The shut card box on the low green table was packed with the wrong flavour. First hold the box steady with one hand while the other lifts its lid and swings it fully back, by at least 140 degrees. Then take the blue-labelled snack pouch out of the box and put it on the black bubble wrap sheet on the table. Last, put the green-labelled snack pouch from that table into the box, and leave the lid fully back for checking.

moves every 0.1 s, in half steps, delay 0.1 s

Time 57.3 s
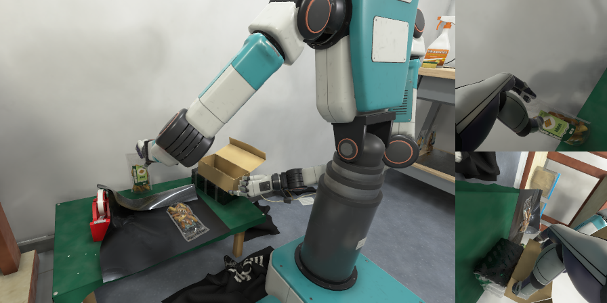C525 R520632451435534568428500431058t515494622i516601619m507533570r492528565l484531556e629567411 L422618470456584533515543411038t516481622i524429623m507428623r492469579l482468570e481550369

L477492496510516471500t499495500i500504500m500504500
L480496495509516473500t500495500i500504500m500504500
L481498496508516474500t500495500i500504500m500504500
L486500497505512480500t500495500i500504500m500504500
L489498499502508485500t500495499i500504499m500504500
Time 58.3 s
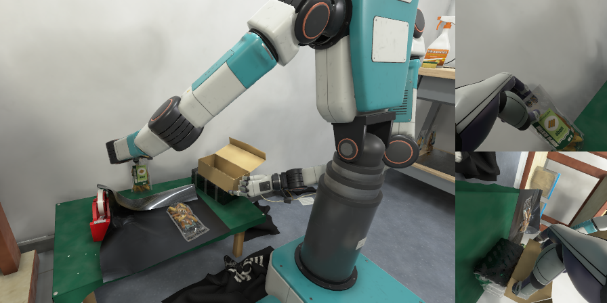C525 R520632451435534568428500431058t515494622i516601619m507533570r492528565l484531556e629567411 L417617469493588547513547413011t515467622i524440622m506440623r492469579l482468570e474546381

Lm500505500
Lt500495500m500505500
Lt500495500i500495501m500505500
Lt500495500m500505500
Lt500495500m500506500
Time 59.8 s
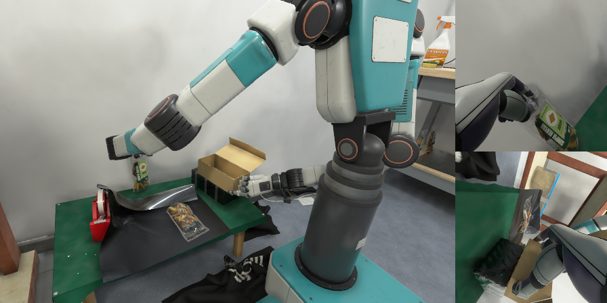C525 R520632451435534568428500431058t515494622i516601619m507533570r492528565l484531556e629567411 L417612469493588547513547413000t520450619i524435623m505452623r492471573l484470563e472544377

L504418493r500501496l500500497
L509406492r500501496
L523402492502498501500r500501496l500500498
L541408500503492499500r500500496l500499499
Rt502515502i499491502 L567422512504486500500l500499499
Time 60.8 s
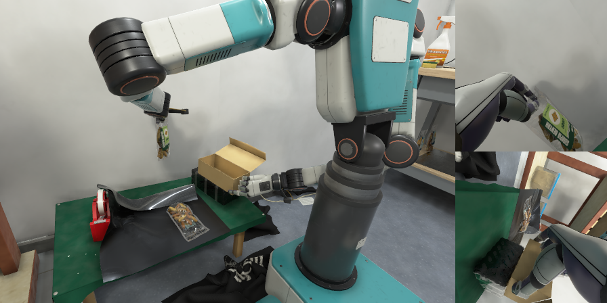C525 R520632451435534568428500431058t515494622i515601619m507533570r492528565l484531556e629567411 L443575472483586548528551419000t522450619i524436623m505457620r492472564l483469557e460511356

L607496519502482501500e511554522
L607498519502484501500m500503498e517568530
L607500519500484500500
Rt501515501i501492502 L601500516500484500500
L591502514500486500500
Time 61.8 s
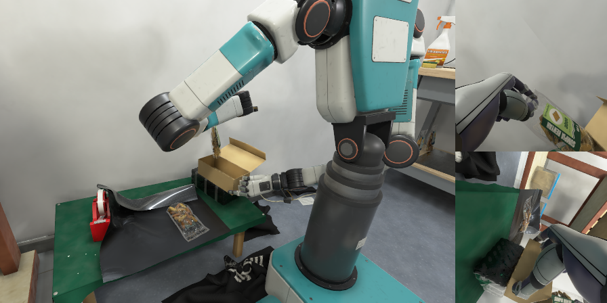C525 R520632451435534568428500431058t515494622i516601619m507533570r492528565l484531556e629567411 L490574480470585542549552430000t522448619i524433623m505462617r492471564l483469556e473543372

hold
hold
L500498500m500505497
hold
Rt500514502
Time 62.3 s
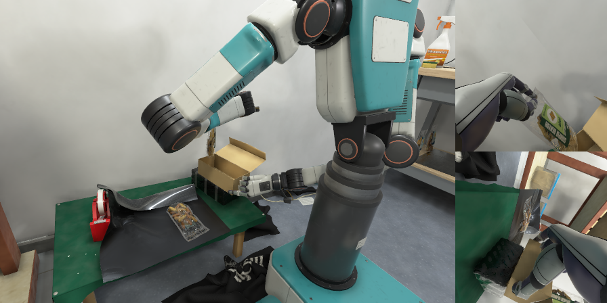C525 R520632451435534568428500431058t515494622i516601619m507533570r492528565l484531556e629567411 L491574480470586542549552430000t522446617i525431624m505460619r492471564l483469556e473543372

hold
Lm500499500
Lm501495503
hold
hold
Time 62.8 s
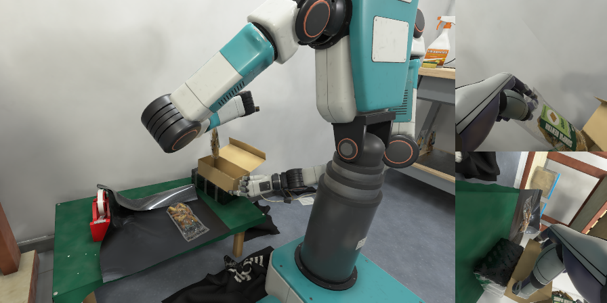C525 R520632451435534568428500431058t515494622i516601619m507533570r492528565l484531556e629567411 L491574480470586542549552430000t522446618i525432624m503468613r492471564l483469556e473543372

hold
hold
hold
hold
hold
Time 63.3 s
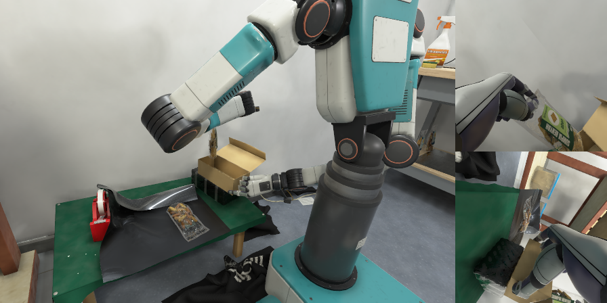C525 R520632451435534568428500431058t515494622i516601619m507533570r492528565l484531556e629567411 L491574480470585542549552430000t523447618i523435623m504464616r492471564l483469556e473543372

hold
hold
hold
hold
hold
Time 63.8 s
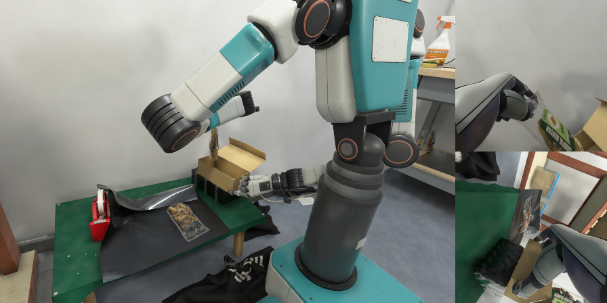C525 R520632451435534568428500431058t515494622i516601619m507533570r492528565l484531556e629567411 L491574480470585542549552430000t523447618i524433623m504463617r492471564l483469556e473543372

hold
Lm500501500
hold
hold
Lt495492496
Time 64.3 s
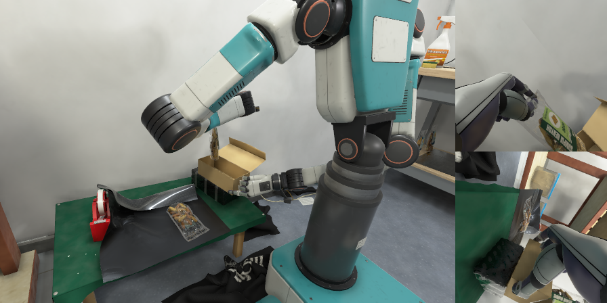C525 R520632451435534568428500431058t515494622i516601619m507533570r492528565l484531556e629567411 L491574480470586542549552430000t523445617i524432624m505463618r492471564l483469556e473543372

hold
hold
hold
Lt495489494m500499500
hold
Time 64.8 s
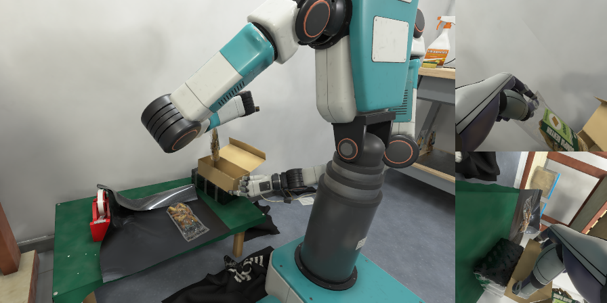C525 R520632451435534568428500431058t515494622i516601619m507533570r492528565l484531556e629567411 L491574480470585542549552430000t523448619i524433623m505463618r492471564l483469556e473543372

hold
hold
hold
hold
hold
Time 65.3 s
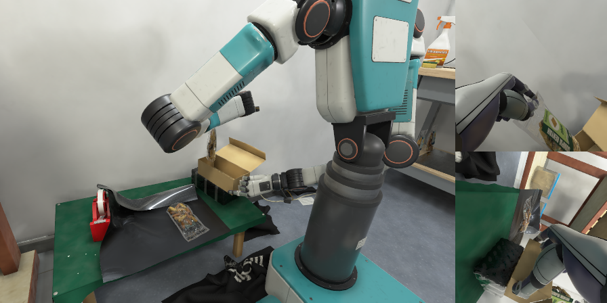C525 R520632451435534568428500431058t515494622i516601619m507533570r492528565l484531556e629567411 L491574480470585542549552430000t523448619i524433623m505462617r492471564l483469556e473543372

hold
hold
hold
hold
hold
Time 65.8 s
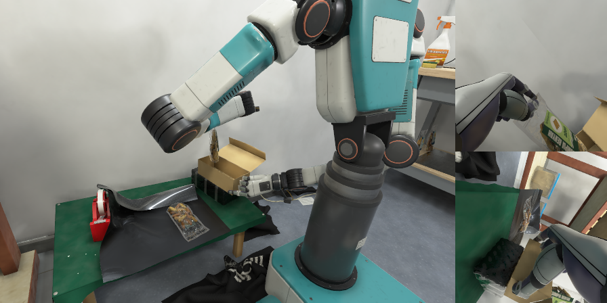C525 R520632451435534568428500431058t515494622i516601619m507533570r492528565l484531556e629567411 L491574480470585542549552430000t522449619i524433623m505463617r492471564l483469556e473543372

hold
hold
hold
hold
hold
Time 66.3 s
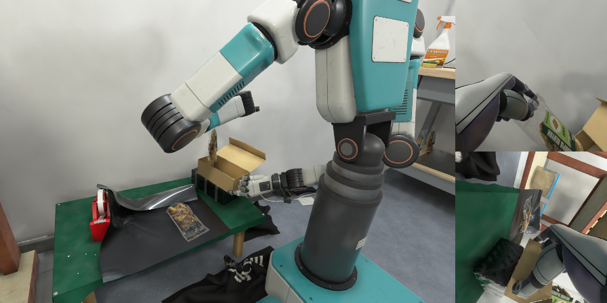C525 R520632451435534568428500431058t515494622i516601619m507533570r492528565l484531556e629567411 L491574480470585542549552430000t523449619i524433623m505463617r492471564l483469556e473543372

hold
hold
hold
hold
hold
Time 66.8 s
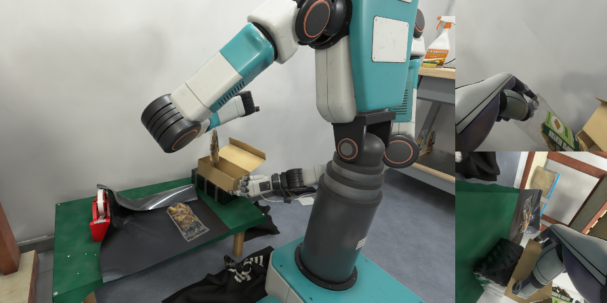C525 R520632451435534568428500431058t515494622i516601619m507533570r492528565l484531556e629567411 L491574480470585542549552430000t522449619i524433623m505463617r492471564l483469556e473543372

hold
Lt496486492
hold
hold
hold
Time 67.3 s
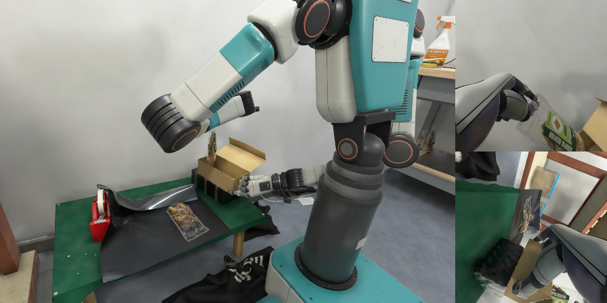C525 R520632451435534568428500431058t515494622i516601619m507533570r492528565l484531556e629567411 L491574480470585542549552430000t522451620i524435623m505460619r492471564l483469556e473543372

hold
Lt495489494
hold
hold
hold
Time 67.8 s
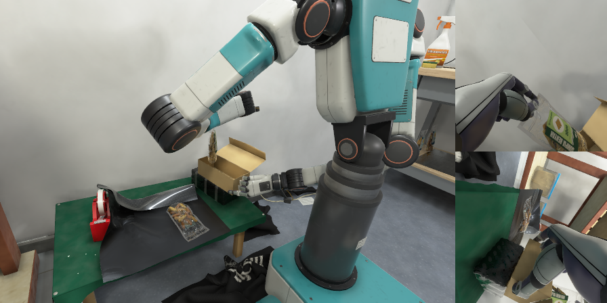C525 R520632451435534568428500431058t515494622i516601619m507533570r492528565l484531556e629567411 L491574480470586542549552430000t522448619i524437623m505463617r492471564l483469556e473543372

hold
Lt496487493
hold
hold
hold
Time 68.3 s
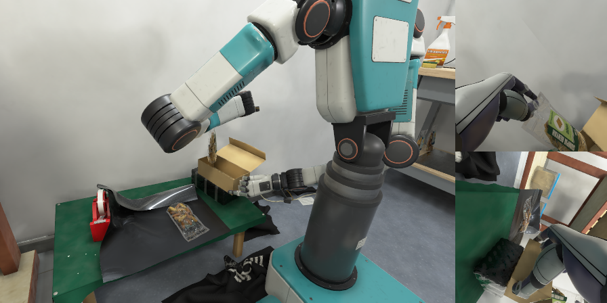C525 R520632451435534568428500431058t515494622i516601619m507533570r492528565l484531556e629567411 L491574480470586542549552430000t522449619i524434623m505462617r492471564l483469556e473543372

hold
hold
hold
hold
hold
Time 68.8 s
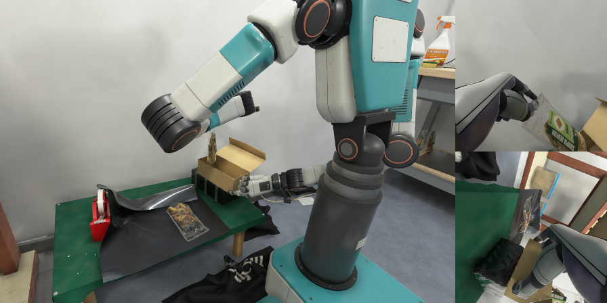C525 R520632451435534568428500431058t515494622i516601619m507533570r492528565l484531556e629567411 L491574480470586542549552430000t522449619i524433623m505461618r492471564l483469556e473543372

hold
hold
Lt496489494
hold
hold
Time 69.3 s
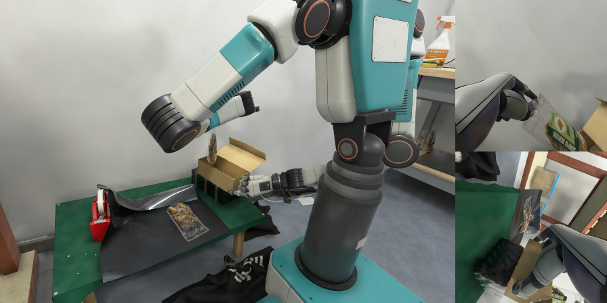C525 R520632451435534568428500431058t515494622i516601619m507533570r492528565l484531556e629567411 L491574480470585542549552430000t523447618i524433623m505462617r492471564l483469556e473543372

hold
hold
hold
hold
hold
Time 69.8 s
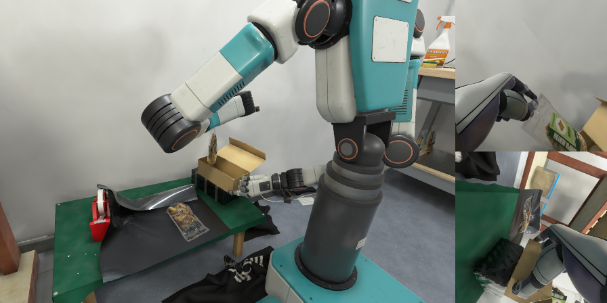C525 R520632451435534568428500431058t515494622i516601619m507533570r492528565l484531556e629567411 L491574480470585542549552430000t521448619i524434623m505463617r492471564l483469556e473543372

Li498514497
Lt501491495
hold
hold
hold
